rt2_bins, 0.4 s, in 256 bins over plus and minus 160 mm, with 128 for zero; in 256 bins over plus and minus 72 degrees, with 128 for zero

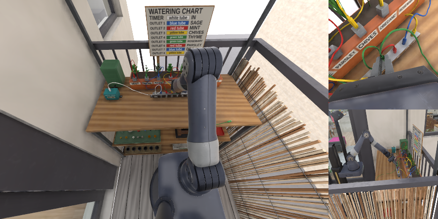R 649 -25 83, 61 -35 -72, -50 -87 0, 11. Base. Camera 14 150 697, 58 -3 -81, -4 -100 0

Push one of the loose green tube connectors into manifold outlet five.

0 128 126 118 128 128 128 255 128 128 128
